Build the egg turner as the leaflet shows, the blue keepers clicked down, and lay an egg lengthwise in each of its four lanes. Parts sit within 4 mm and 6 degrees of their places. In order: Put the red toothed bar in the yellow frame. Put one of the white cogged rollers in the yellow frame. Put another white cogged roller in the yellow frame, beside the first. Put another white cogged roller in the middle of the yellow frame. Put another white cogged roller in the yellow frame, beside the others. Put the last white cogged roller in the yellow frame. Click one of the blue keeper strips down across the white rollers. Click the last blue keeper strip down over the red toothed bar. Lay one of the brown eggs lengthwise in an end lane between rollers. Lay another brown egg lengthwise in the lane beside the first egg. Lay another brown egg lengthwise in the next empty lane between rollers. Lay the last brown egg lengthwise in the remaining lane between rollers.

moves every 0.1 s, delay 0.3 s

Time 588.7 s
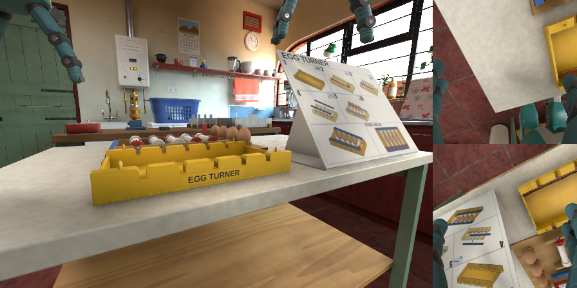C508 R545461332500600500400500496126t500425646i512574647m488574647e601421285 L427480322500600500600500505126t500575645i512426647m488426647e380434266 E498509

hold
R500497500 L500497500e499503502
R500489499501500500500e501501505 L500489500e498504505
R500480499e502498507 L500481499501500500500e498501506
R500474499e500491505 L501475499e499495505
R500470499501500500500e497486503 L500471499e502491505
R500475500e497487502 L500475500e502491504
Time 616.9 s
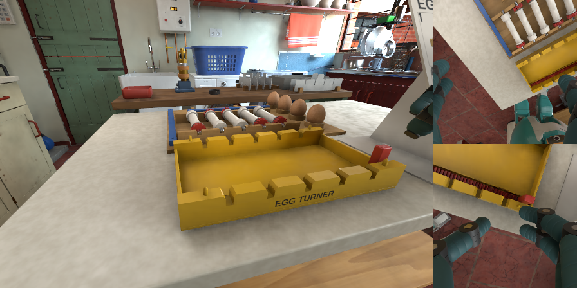C525 R553516293492592539582484555032t500475645i512524647m488524646e622460232 L476458354500600500594500467117t500568646i512434647m488434647e423429309 E522525

L508559505500480500500t500494500i500512500m500512500
L508559505500481500500t500493500i500512500m500512500
L508556506500485499500t500492500i500512500m500512500
L508555505500488499500t500492500i500512500m500512500
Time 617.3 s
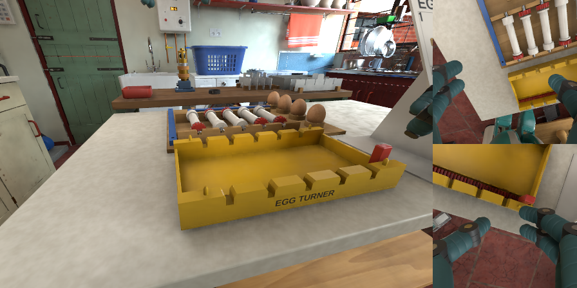C525 R553516293492592539582484555032t500475645i512524647m488524646e622460232 L479480356500600500600500491094t500558646i512447647m488447647e421435312 E522525

L507551505500491500500t500491500i500512500m500512500
L507546504500493500500t500491500i500512500m500512500
L506538504500496500500t500491500i500511500m500511500
L504531503500497500500t500489500i500505500m500505500
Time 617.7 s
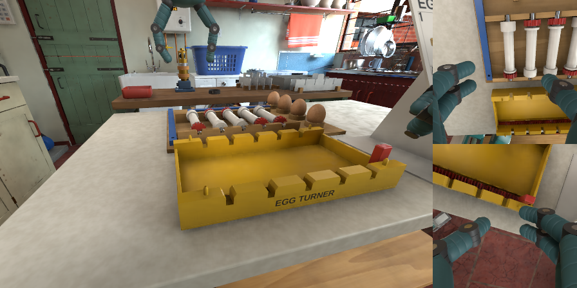C525 R553516293492592539582484555032t500475645i512524647m488524646e622460232 L482505358500600500599500515071t500549646i512461647m488461647e421445316 E522525

L502520502t500488500i500505500m500505500
L501511500t500488500
L501504500t500496499i500505499m500505499
Lt500485495i500513496m500513496
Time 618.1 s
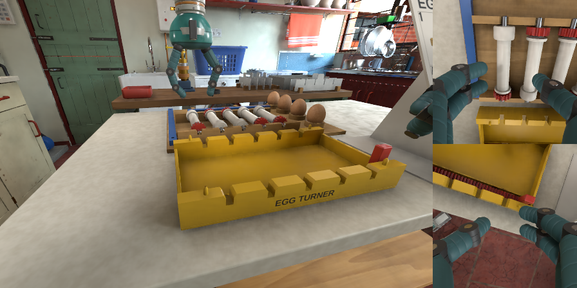C525 R553516293492592539582484555032t500475645i512524647m488524646e622460232 L485522360500600500597500523047t500538646i512474647m488474647e424453318 E522525

Lt500496499i500502499m500502499
Lt500488497i500506498m500506498
Lt500504502i500493502m500493502
L499503500t500504502
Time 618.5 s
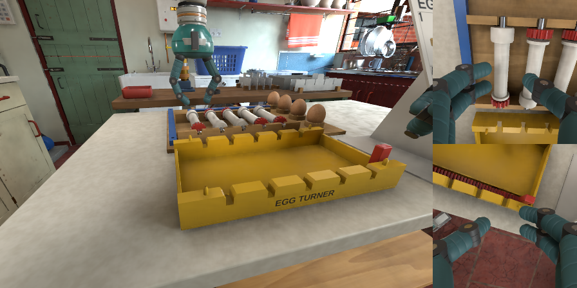C525 R553516293492592539582484555032t500475645i512524647m488524646e622460232 L485525360500600500597500523030t500526645i512480646m488480646e425454319 E522525

L498508501
L497515501500499499500
L497520501
L498521500
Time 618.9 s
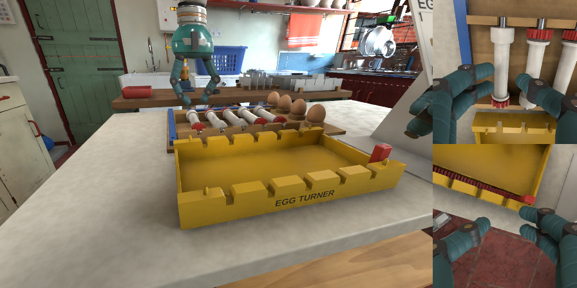C525 R553516293492592539582484555032t500475645i512524647m488524646e622460232 L485525360500600500597500523027t500523644i512479646m488479646e425454319 E522525

L499520500
L500514500
L500508500
hold
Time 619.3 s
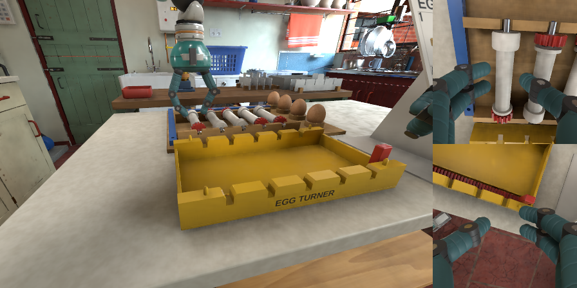C524 R555510293492592539582484555032t500475645i512524647m488524646e624454232 L486527360501600500597500524031t500525645i512476646m488476646e426451319 E522525

L500501500
hold
hold
Lt500496500i500504500m500504500
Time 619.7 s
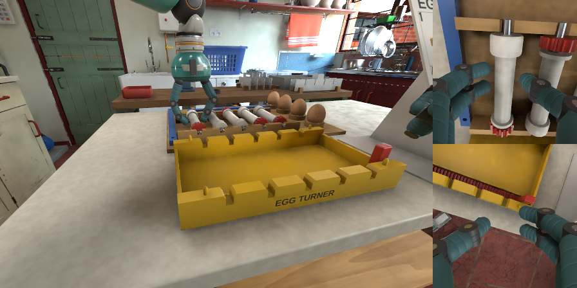C525 R553516293492592539582484555032t500475645i512524647m488524646e622460232 L484537360501600500597499524031t500525645i512476646m488476646e424460319 E522525

Lt500495500i500505500m500505500
Lt500495500
Lt500495500i500505500m500505500
Lt500495500i500505500m500505500
Lt500495500i500505500m500505500
Lt500497499i500502499m500502499
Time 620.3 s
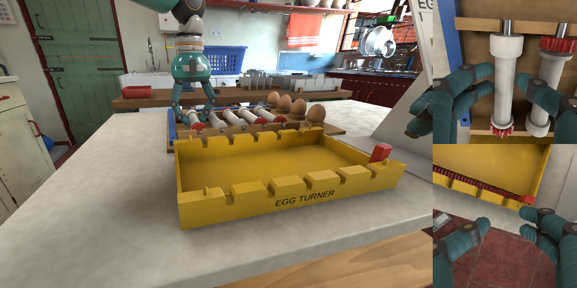C525 R553516293492592539582484555032t500475645i512524647m488524646e622460232 L484537360501600500597499524023t500521645i512480646m488480646e424460320 E522525

Lt500491496i500507497m500507497
Lt500485493i500511495m500511495
Lt500485493i500512495m500512495
L500499500t500485494i500513496m500513496
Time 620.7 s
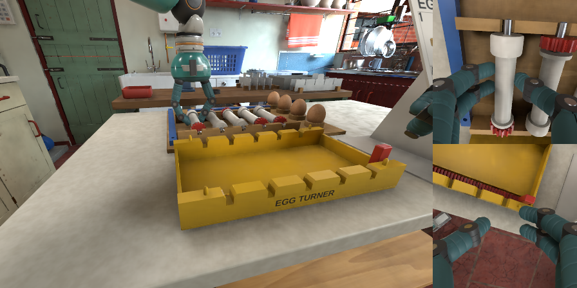C524 R555510293492592539582484555032t500475645i512524647m488524646e624454232 L485531361501600500597499523018t500518646i512482647m488482647e426453320 E522525

L500496500
L500492500i500512496
L500483500
L501475498e499486498
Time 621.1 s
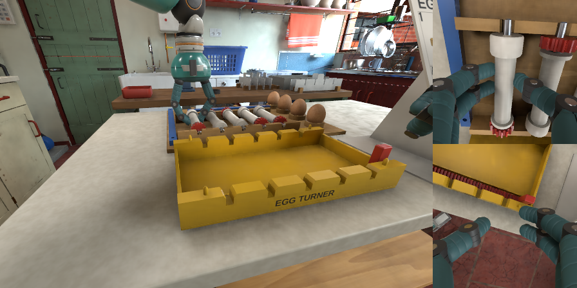C525 R553516293492592539582484555032t500475645i512524647m488524646e622460232 L484537360501600500597500524016t500517645i512483646m488483646e424460320 E522525

L503471491e497481496
L505471481e495484496
L509478467e492486495
L513488455e494489496
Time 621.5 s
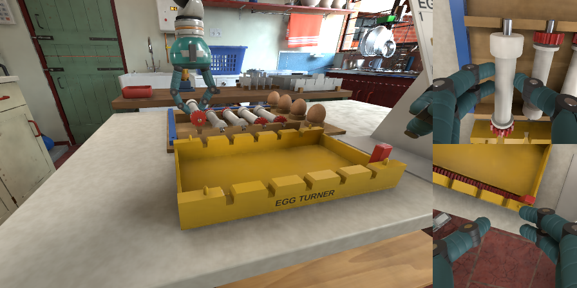C525 R553516293492592539582484555032t500475645i512524647m488524646e622460232 L484529359501600500597499524016t500517645i512483646m488483647e424456319 E522525

L515495447e497491497
L516499444500501501500e501491498
L515505445
L514508450
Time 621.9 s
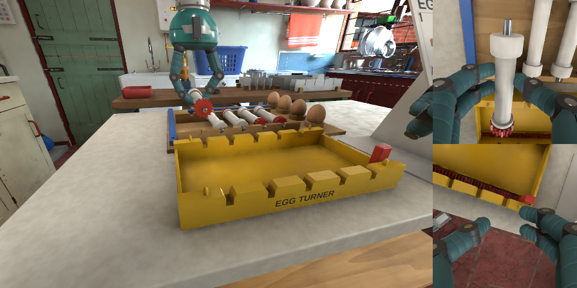C524 R555510293492592539582484555032t500475645i512524647m488524646e624454232 L491515344501600500597499523016t500517645i512483646m488483647e422444317 E522525

L512510460
L509511469
L505508481
L503505490
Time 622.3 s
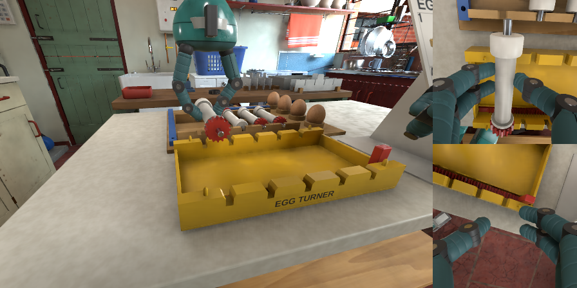C525 R553516293492592539582484555032t500475645i512524647m488524646e622460232 L495524321500600501597500523016t500517645i512483646m488483647e422448317 E522525

hold
hold
hold
hold
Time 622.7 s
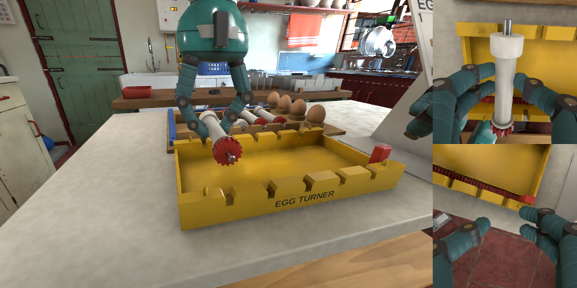C525 R553516293492592539582484555032t500475645i512524647m488524646e622460232 L497527314500600500597500523016t500517645i512483646m488483647e426449318 E522525

L499501499
L499503497499500499500
L498507495
L497510494498500499500
L497515495
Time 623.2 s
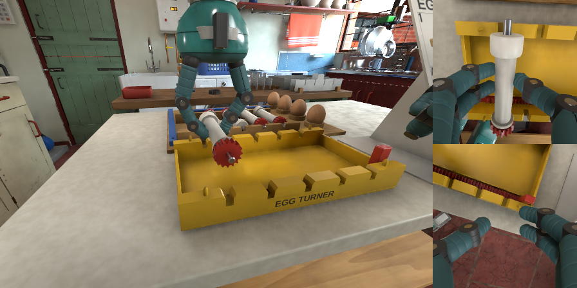C525 R553516293492592539582484555032t500475645i512524647m488524646e622460232 L497527314500600500597500523016t500517645i512483646m488483647e425449318 E522525

L498517497e501506502
L500517498e504505502
L500514499
L500509500
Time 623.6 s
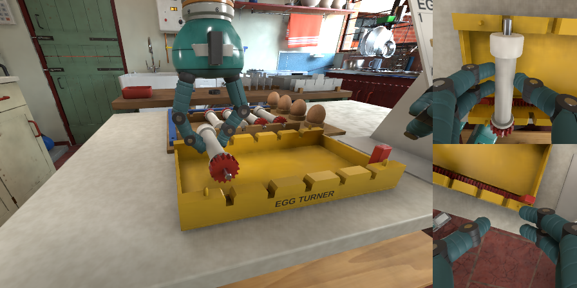C525 R553516293492592539582484555032t500475645i512524647m488524646e622460232 L496532311501600498597499523016t500517645i512483646m488483647e424452318 E522525

L499507500
hold
hold
L500500500
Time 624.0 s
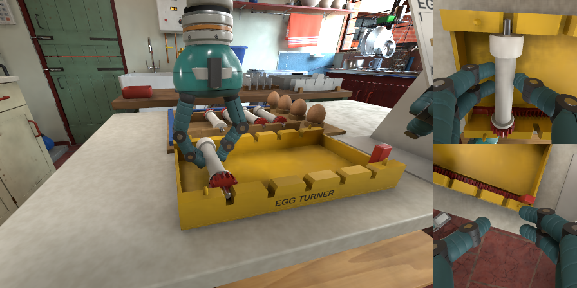C525 R553516293492592539582484555032t500475645i512524647m488524646e622460232 L496538311501600498597499523016t500517645i512483646m488483647e426454319 E522525

hold
Lt500489496i500509497m500510497
Lt500496499i500503499m500503499
Lt500501500i500499500m500499500
Lt500502500i500498500m500498500
Lt500503500i500497500m500497500
Lt500504500i500496500m500496500
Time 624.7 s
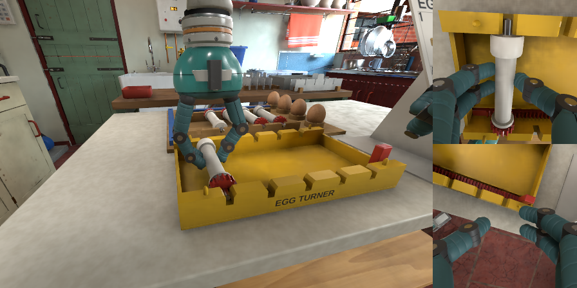C525 R553516293492592539582484555032t500475645i512524647m488524646e622460232 L496538311501600498597499523018t500518646i512483647m488483647e426454319 E522525

Lt500505500i500495500m500495500
hold
hold
hold
hold
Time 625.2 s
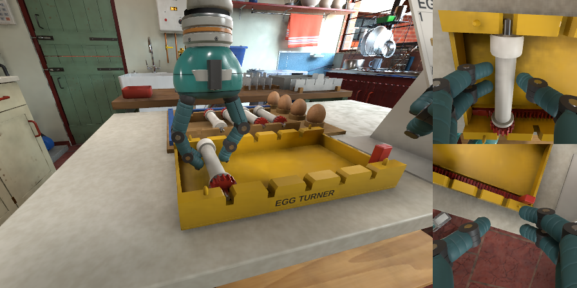C525 R553516293492592539582484555032t500475645i512524647m488524646e622460232 L496538311501600498597499523027t500522646i512478647m488478647e426454319 E522525

L500497500
L500493500
L501484503
L500477509
L500472520
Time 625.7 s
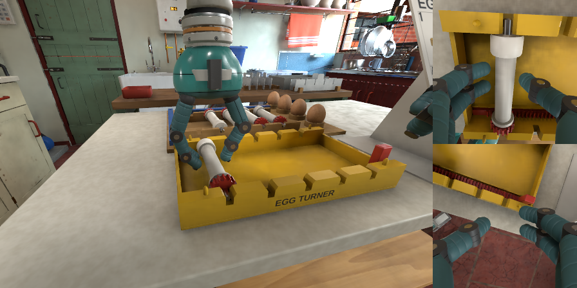C525 R553516293492592539582484555032t500475645i512524647m488524646e622460232 L496537311501600498597499523031t500525646i512476647m488476647e425454319 E522525

L500473531
L501478543501500501500
L501486552e507498501
L501494556e510503503
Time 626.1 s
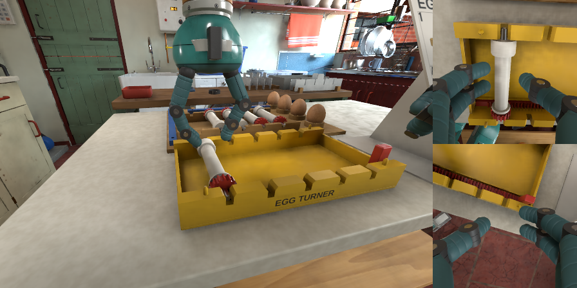C525 R553516293492592539582484555032t500475645i512524647m488524646e622460232 L496528316501600498597499523031t500525646i512476647m488476647e424450318 E522525

L500500557501500500500e513506504
L500506554
L501507550
L500511540
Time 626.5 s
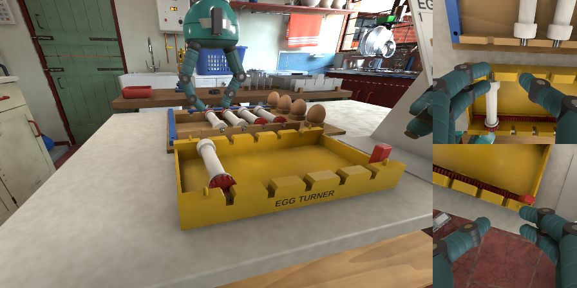C525 R553516293492592539582484555032t500475645i512524647m488524646e622460232 L496521337501600498597500523031t500525646i512476647m488476647e426449318 E522525

L500509530
L500507519
L500504510
hold
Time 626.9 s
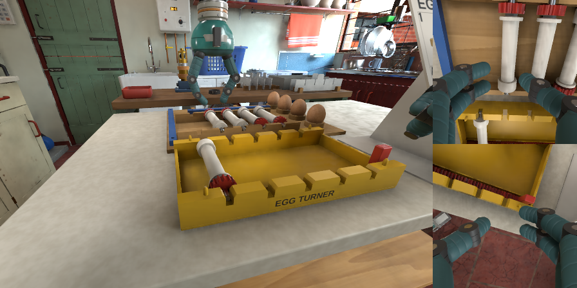C525 R553516293492592539582484555032t500475645i512524647m488524646e622460232 L496525358500600498597500523031t500525646i512476647m488476647e433454320 E522525

L500501501501499500500
L500500500
hold
hold
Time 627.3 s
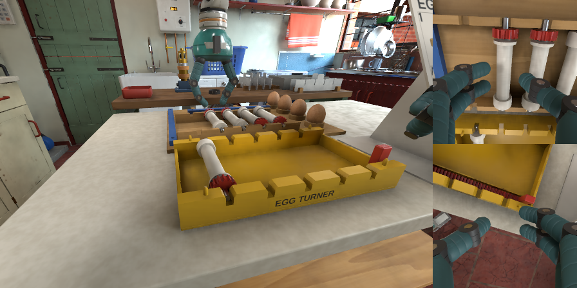C525 R553516293492592539582484555032t500475645i512524647m488524646e622460232 L496527363500600499597500523031t500525646i512476647m488476647e436457321 E522525

L500503500
L500508500501500500500
L500514500
L499518500
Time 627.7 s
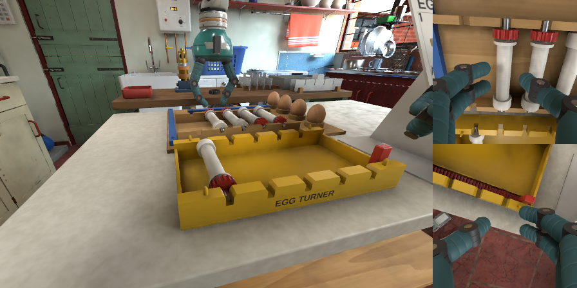C525 R553516293492592539582484555032t500475645i512524647m488524646e622460232 L496527363500600500597500524031t500525646i512476647m488476647e436457321 E522525

L500518501
L500517500
L500511500
L500506500501500500500
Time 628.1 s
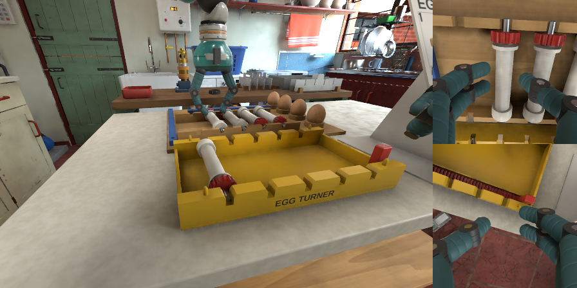C525 R553516293492592539582484555032t500475645i512524647m488524646e622460232 L496533363500600501597500524031t500525646i512476647m488476647e436459321 E522525

L500503500
hold
hold
hold
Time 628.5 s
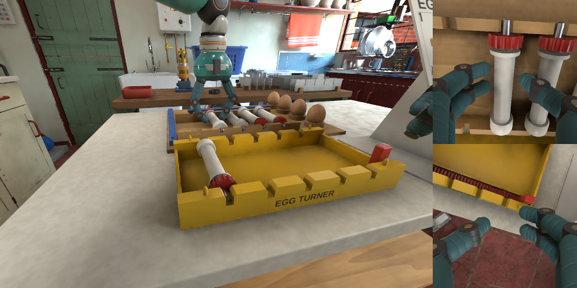C525 R553516293492592539582484555032t500475645i512524647m488524646e622460232 L496537363500600501597500524031t500525646i512476647m488476647e436462321 E522525

Lt500495500i500505500m500506500
hold
Lt500495500i500505500m500506500
Lt500495500i500505500m500506500
Lt500495500i500505500m500501500
Lt500497500i500502500m500501499
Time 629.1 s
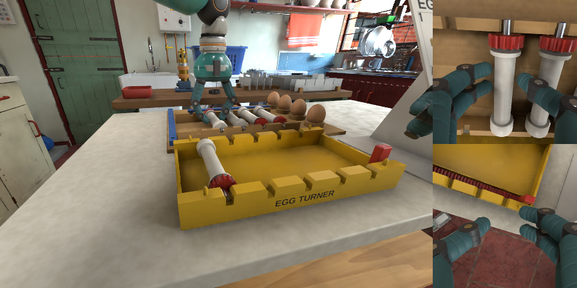C525 R553516293492592539582484555032t500475645i512524647m488524646e622460232 L496537363500600501597500524025t500521646i512479647m488480647e436462321 E522525

Lt500494497i500504498m500506497
Lt500489495i500509496m500512496
Lt500484493i500513495m500515495
hold
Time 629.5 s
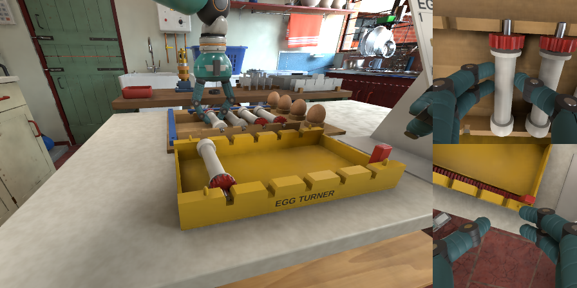C524 R555510293492592539582484555032t500475645i512524647m488524646e624454232 L498531364500600501597500524019t500518646i512482647m488481647e438455322 E522525

L500498500
L500495500
L501488500
L500480500
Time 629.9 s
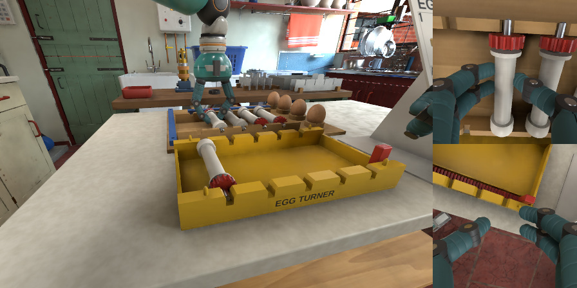C524 R555510293492592539582484555032t500475645i512524647m488524646e624454232 L498531364500600501597500523016t500517645i512483646m488483647e438455322 E522525

L500474498500503500500
L501471495500509500500
L503475489499519500500
L504483483499529500500e496488498
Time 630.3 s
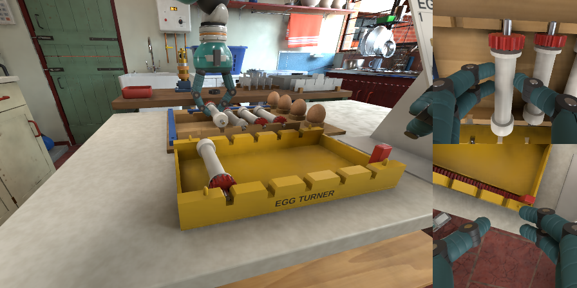C525 R553516293492592539582484555032t500475645i512524647m488524646e622460232 L496531363500600502597499523016t500517645i512483646m488483647e436459321 E522525

L505492479500536500500
L505496477500540500500
L506499475499543500500
L506500475499543500500
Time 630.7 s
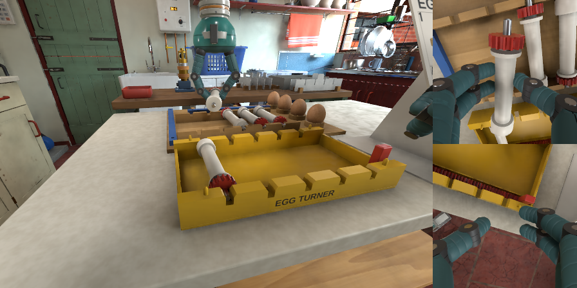C525 R553516293492592539582484555032t500475645i512524647m488524646e622460232 L497522358501600501600500490016t500517645i512483646m488483647e434454320 E522525

L506500475500543500500
L506500475500543500500
L506500475499544500500e498497499
L506500475499544500500
